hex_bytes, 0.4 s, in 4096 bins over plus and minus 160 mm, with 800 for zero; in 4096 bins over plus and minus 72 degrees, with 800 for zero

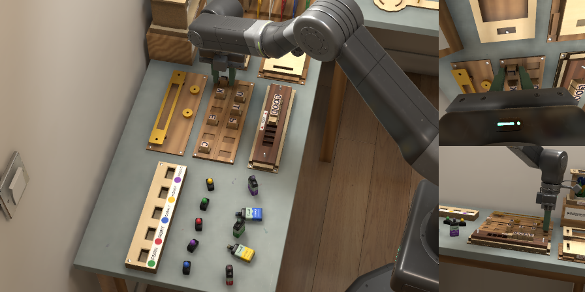R -13 1404 1198, 0 100 0, 97 0 -23, 30. Camera 1432, -1 82 58, 100 2 0

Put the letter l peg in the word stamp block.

8037FA817800800800FFF
